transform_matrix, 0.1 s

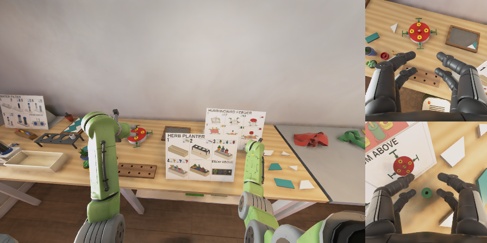R 624 -540 39, 44 -47 -76, -73 -69 0, 44, tips 18 -30 147, 18 30 146, -18 30 147, -18 -30 147. L 569 257 329, 64 8 -77, 13 -99 0, 39, tips 18 27 147, 18 -28 147, -18 -28 147, -18 27 146. Base. Camera 119 -5 776, 76 -4 -65, -5 -100 0
right matrix: 0.526 -0.728 0.440 0.624 -0.555 -0.685 -0.472 -0.540 0.645 0.004 -0.764 0.039; gripper: 0.044; thumb: 0.018 -0.030 0.147; index: 0.018 0.030 0.146; middle: -0.018 0.030 0.147; ring: -0.018 -0.030 0.147
left matrix: 0.761 0.134 0.635 0.569 0.105 -0.991 0.084 0.257 0.641 0.003 -0.768 0.329; gripper: 0.039; thumb: 0.018 0.027 0.147; index: 0.018 -0.028 0.147; middle: -0.018 -0.028 0.147; ring: -0.018 0.027 0.146
base: 0.000 0.000 0.000

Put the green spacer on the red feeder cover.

right matrix: 0.524 -0.728 0.442 0.624 -0.554 -0.686 -0.472 -0.540 0.646 0.003 -0.763 0.032; gripper: 0.043
left matrix: 0.760 0.134 0.636 0.569 0.105 -0.991 0.084 0.257 0.641 0.003 -0.767 0.329; ring: -0.018 0.028 0.147
